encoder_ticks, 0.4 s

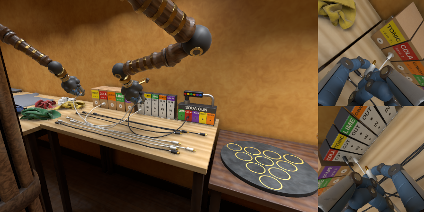R joints 40 68 -121 117 12 -76 -76, 651 -72 154, 66 3 -75, -75 10 -66, 0, tips 0 24 140, 14 0 177, 0 -24 100, -15 0 178. L joints 72 89 -135 116 9 -44 -79, 650 460 154, 65 10 -75, 75 10 66, 0, tips 0 -23 141, 16 0 178, 0 24 102, -14 -1 177. Torso joints 525. Base. Camera -224 -607 429, 87 39 -29, 41 -91 1
2504,2817,672,3382,2184,1178,1183,0,0,24,140,14,0,177,0,-24,100,-15,0,178,2864,3058,509,3362,2149,1546,1146,0,0,-23,141,16,0,178,0,24,102,-14,-1,177,525,0,0,2048

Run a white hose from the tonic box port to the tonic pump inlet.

2530,2740,667,3168,2100,1516,1204,0,0,33,128,-5,1,165,0,-25,110,3,0,167,2792,2971,493,3127,2104,1732,1105,0,0,-33,127,-1,0,168,0,25,111,2,0,168,526,0,0,2048
